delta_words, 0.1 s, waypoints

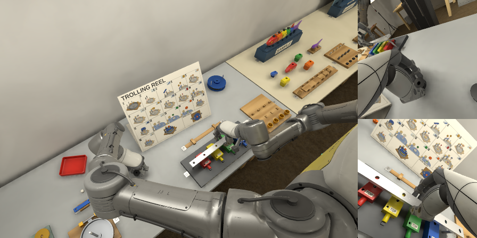R 191 861 492, 1 100 1, -61 0 79, 20, tips 16 32 134, 26 68 135, 7 69 135, -11 46 60. L -195 933 374, 0 100 0, -99 0 13, 23, tips 15 -30 134, 26 -69 135, 6 -68 135, -11 -47 60. Base. Camera 952, 0 81 58, 100 1 0

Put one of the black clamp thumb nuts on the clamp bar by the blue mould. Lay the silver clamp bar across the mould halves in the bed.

R down 7 away 2 cw 1 tipright 1 close 14t502532487i497484494m499485493r500500500 L down 1 away 1 close 15t503468488i497517494m500516493r500501500 B500499500
